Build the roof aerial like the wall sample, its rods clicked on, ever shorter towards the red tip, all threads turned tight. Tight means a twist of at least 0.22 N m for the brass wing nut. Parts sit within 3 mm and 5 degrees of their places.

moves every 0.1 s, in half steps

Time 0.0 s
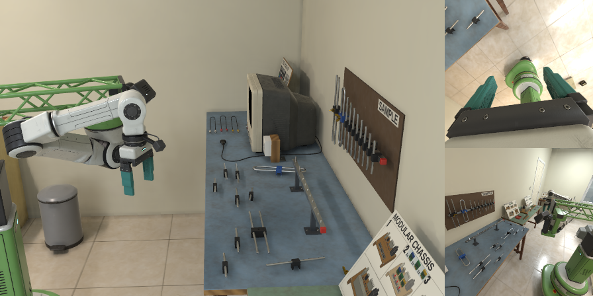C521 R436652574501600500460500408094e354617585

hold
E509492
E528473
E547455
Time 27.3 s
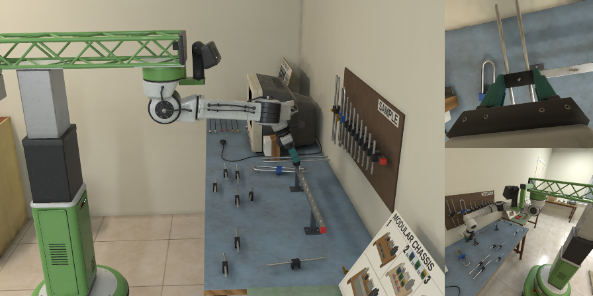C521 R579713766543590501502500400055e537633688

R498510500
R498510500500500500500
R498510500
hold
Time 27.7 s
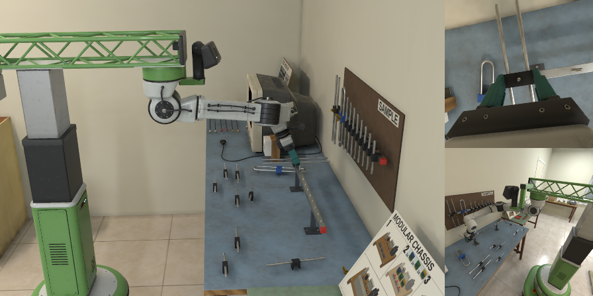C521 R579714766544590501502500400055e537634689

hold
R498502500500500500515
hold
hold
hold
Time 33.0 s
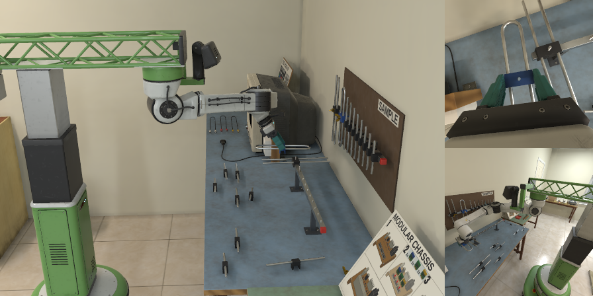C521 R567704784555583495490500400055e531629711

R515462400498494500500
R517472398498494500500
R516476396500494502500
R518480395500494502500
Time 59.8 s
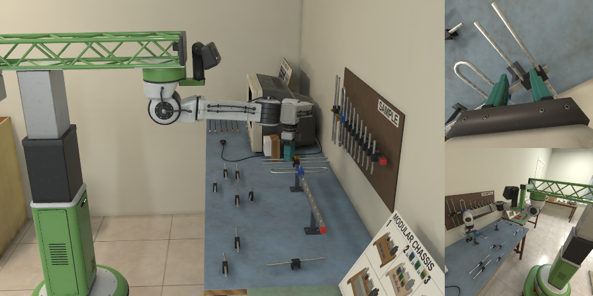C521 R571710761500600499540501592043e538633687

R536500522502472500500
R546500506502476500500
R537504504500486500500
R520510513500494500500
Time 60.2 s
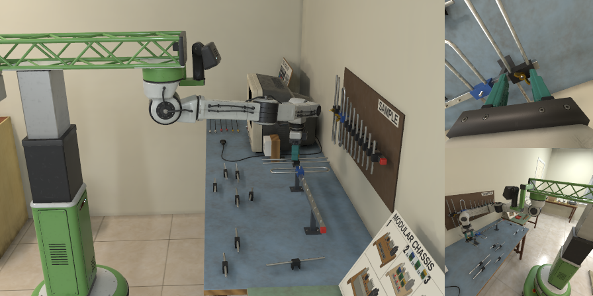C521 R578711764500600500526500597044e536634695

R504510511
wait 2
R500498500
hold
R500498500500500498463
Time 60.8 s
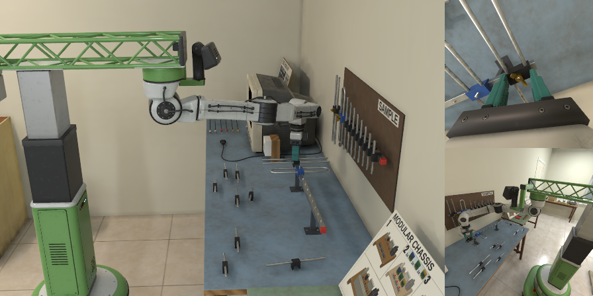C521 R578711765500600500526500597044e535635697

hold
R500500500500500500500
hold
R498500500
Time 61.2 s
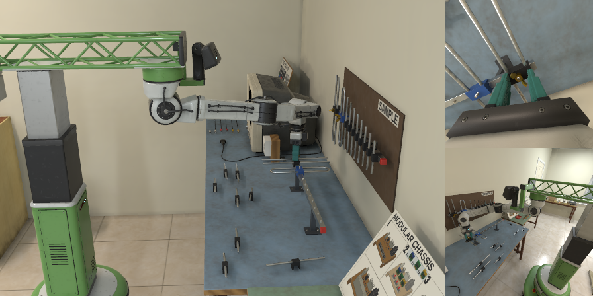C521 R578712765500600500525500597036e535635697

hold
hold
hold
hold
hold
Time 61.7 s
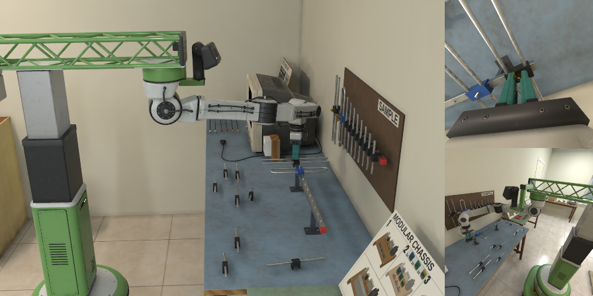C521 R578712765500600500525500597013e535635697

R500498500500522500500
R500498500500562500500
R500498500500592500500
R500498500500600500500
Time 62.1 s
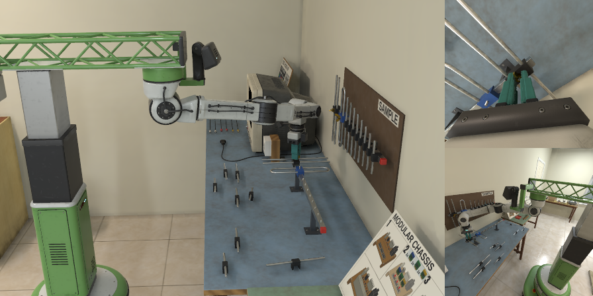C521 R578712765500600500560500580013e535635697

R500498500500602500500
R500498500500602500500
R500498500500590500500
R500498500500570498500
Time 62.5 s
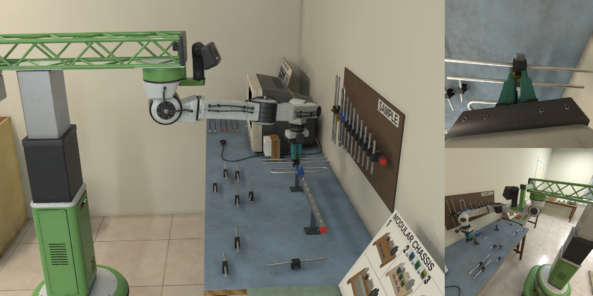C521 R578712765500600500598500521013e535635697

R500498500500556498500
R500498500500552500500
R500498500502550500500
R500498500502550500500
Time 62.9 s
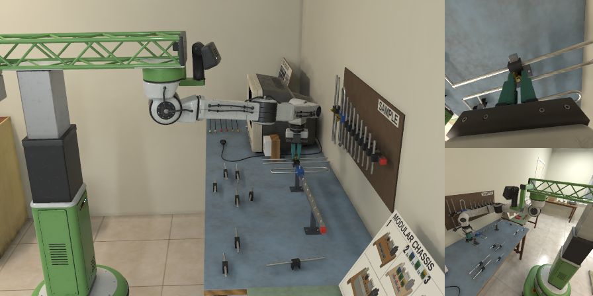C521 R578712765500600500599500483013e535635697

R500498500500544500500
R500500500500500500500
hold
hold
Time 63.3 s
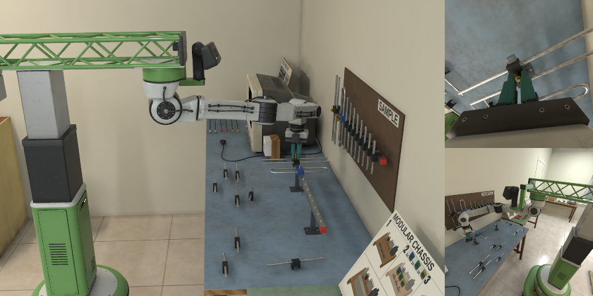C521 R578712765500600500596500473013e535635697

hold
hold
R500498500500498500537
hold
R500496500
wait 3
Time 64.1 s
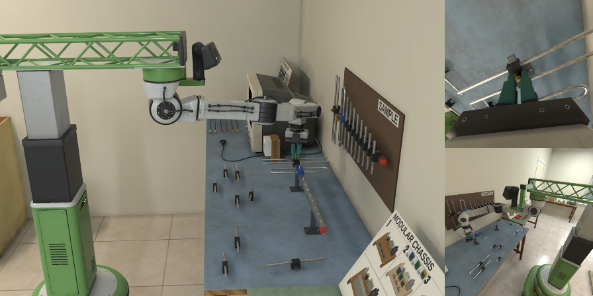C521 R578712765500600500597500474013e535635697

hold
hold
hold
hold
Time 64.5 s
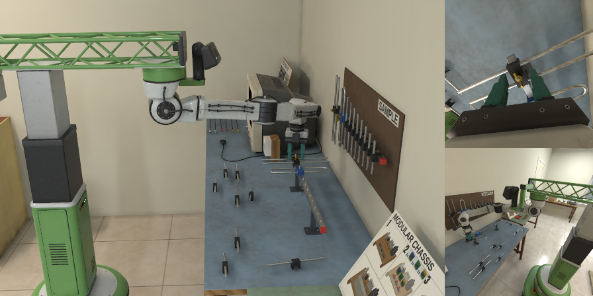C521 R578711765500600500597500475049e535635697

hold
hold
R500466498502502500500
R500436490502506500506
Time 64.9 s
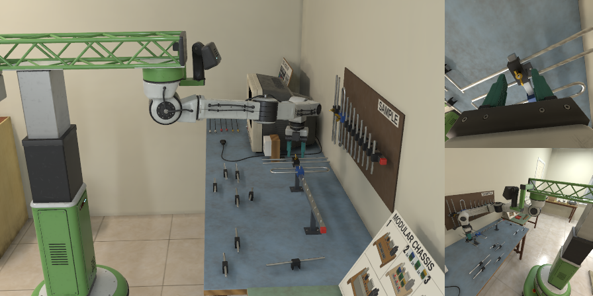C521 R578707765500600501596500473050e536634696

R507434458506512497500
R513458423510516496500
R519482397511518496500
R518500391512520498500
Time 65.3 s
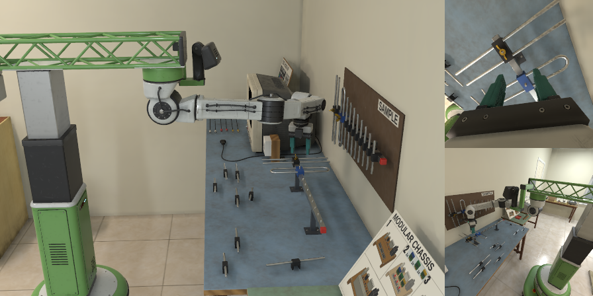C521 R581699748504600507593499462056e539627676

R518512391511520496500
R518516391511520496500
R518518391511520496500
R519518389511520494500
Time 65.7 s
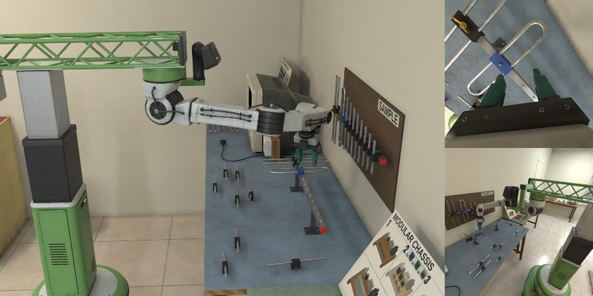C521 R585703725509598515586500449056e536629651

R520518391511518494500
R520518391511518494500
R520518391511520492500
R520516391509520492500
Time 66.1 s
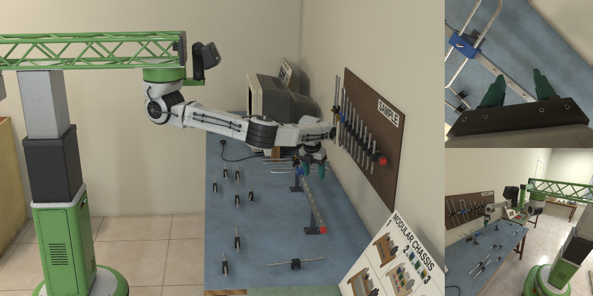C521 R588706705516597520579500439056e527633630

R520516391509520492500
R520518391509520492500
R519518389509520492500
R519516389508518490500
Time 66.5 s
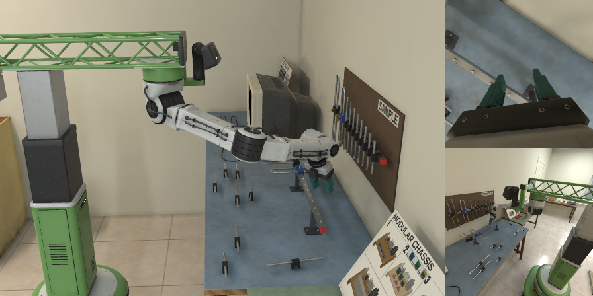C521 R593710679526594524568500427056e516637615

R519516389508518490500
R519518389508520490500
R521516389508520490500
R521516389507520491500
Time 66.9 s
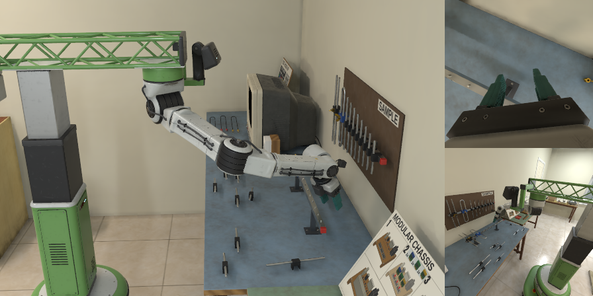C521 R597714655536590525557500418056e505642605

R522516391506520489500
R520516391506520489500
R519516389506520489500
R521518389506520489500
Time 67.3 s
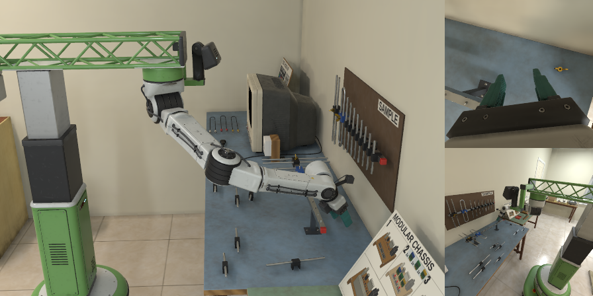C521 R601718631546585523544500410056e496648600

R523520388504520487500
R528524394504520487500
R539538410504518487500
R547552433504518489500
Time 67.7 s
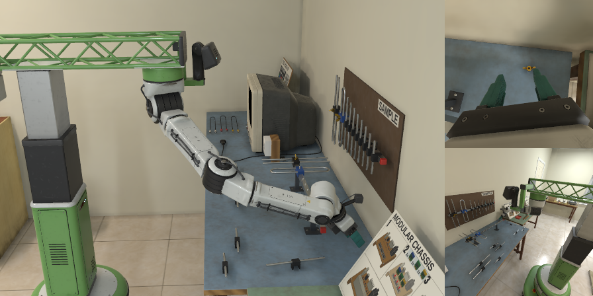C521 R607724610557580519532500405056e493656602

R545554466503516491500
R537546493501512492500
R523526506499508494500
hold
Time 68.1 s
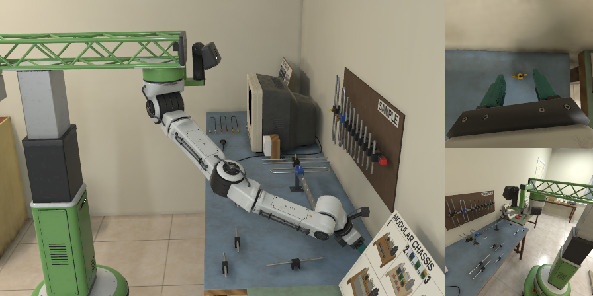C521 R614732608561577515524500403056e499663610

hold
R500500502
hold
R505510503
R513528504500502500500
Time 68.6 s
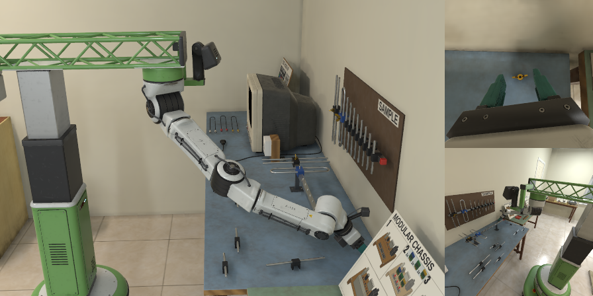C521 R614733608562577515524500403056e500664611

R515540505
R513538504
R508528501
hold
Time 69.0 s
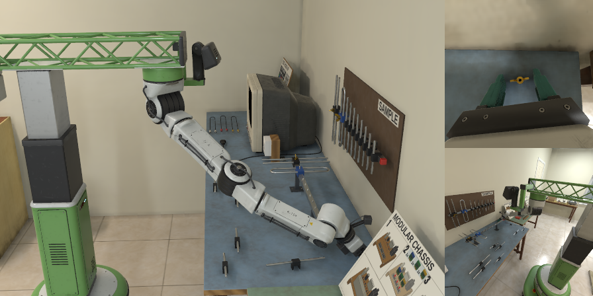C521 R617741609562577515523500403056e505667619

R500502500
hold
R500500500500500500469
hold
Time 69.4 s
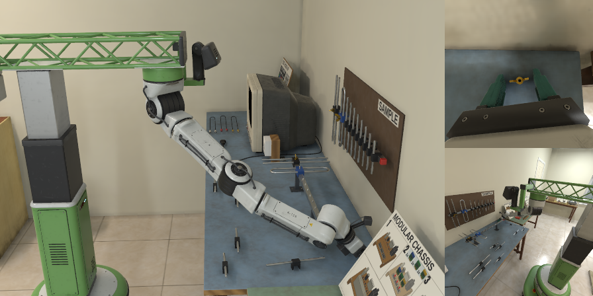C521 R617741609562577515523500403056e505667619

hold
hold
hold
hold
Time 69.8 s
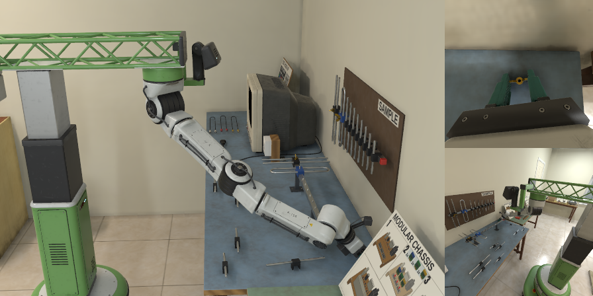C521 R617741609562577515523500403035e506667619

hold
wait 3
R492476499
R482450499
R471422497
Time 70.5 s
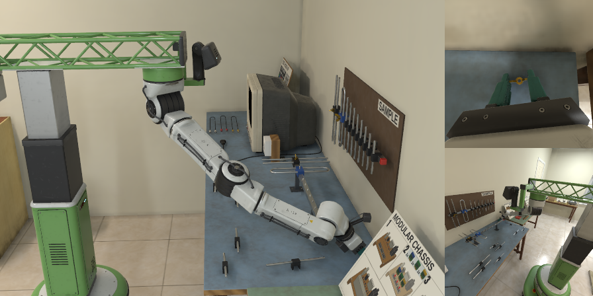C521 R616738609562577514523500403035e502665614

R464410500
R459400499
R458398503
R456400516
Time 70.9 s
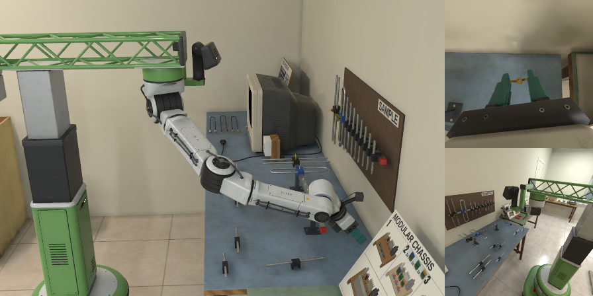C521 R607717609562577514523499403035e490653599

R455406530e458442455
R457422554e468448467
R460440576
R466464593
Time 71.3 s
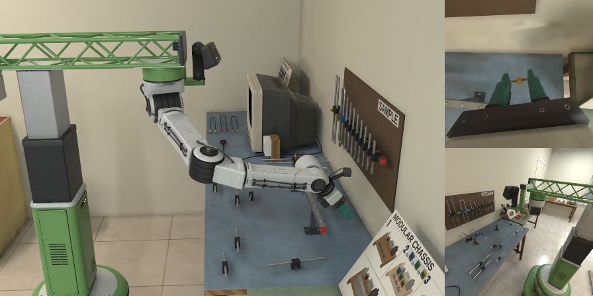C521 R598700620562577514523499403035e483642591

R471482602
R474494608
R476498608
R478500607
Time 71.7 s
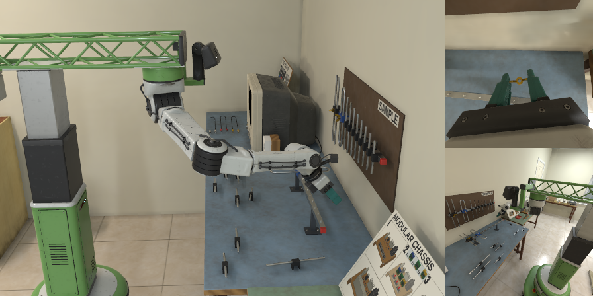C521 R593698642562577514523500403035e487637592

R478502607
R478502607
R478500607
R478500607
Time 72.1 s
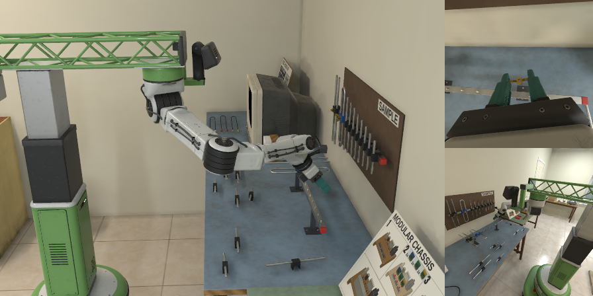C521 R589699664562577515523500403035e496639597

R478502607
R478502607
R478502607
R476502608e559514561
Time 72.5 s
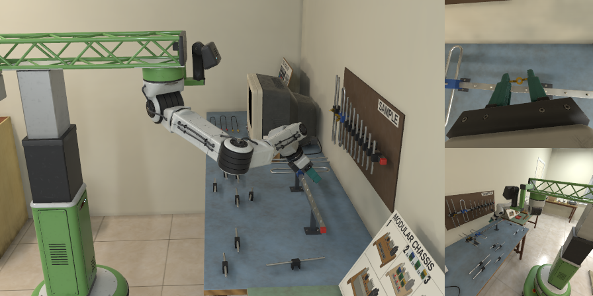C521 R585699687562577515523500403035e507643607

R478502607e560510567
R478500605
R478500605
R476502608
